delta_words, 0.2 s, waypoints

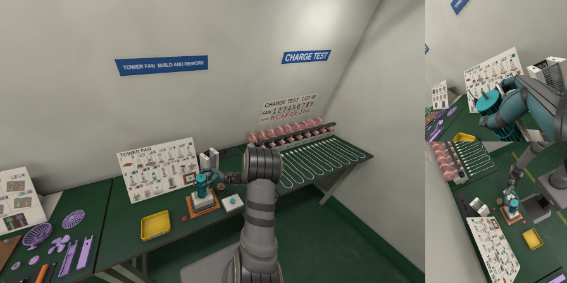R -53 567 446, -90 28 -34, -35 0 94, 48, tips 12 6 105, 20 66 105, 5 67 105. Base. Camera 776, 0 60 80, 100 0 0

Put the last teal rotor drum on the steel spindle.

R right 0 open 6t500497500i500503500m500503500 B500500500
